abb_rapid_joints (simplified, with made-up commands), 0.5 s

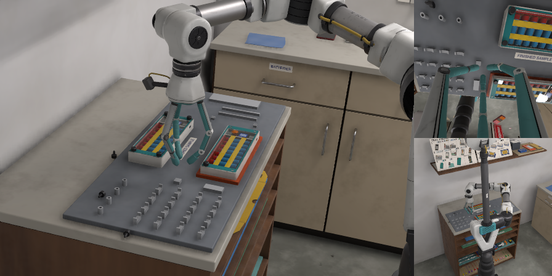R joints 109 33 -102 91 -79 85 -13, 555 -79 70, -1 -1 -100, -35 -94 1, 22, tips 0 -18 199, 15 8 199, -15 9 199. Torso joints 271. Base. Camera 109 1169 757, 27 -86 -43, -94 -33 7
MoveAbsJ [109.2,33.2,-102.4,91.0,-79.3,85.4,-13.4], v10, fine, tool0;
g_MoveTo 21.9;
Set_thumb [0.0,-17.8,199.4];
Set_index [14.9,8.5,199.3];
Set_middle [-14.7,8.7,199.4];
Set_torso [271.3];
Set_base [0.0,0.0,0.0];

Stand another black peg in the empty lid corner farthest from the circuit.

MoveAbsJ [109.4,20.3,-105.4,74.4,-75.3,83.7,52.4], v200, fine, tool0;
g_MoveTo 22.2;
Set_thumb [0.0,-17.8,199.3];
Set_index [15.1,8.5,199.3];
Set_middle [-14.8,8.7,199.2];
Set_base [-0.1,-0.2,0.0];
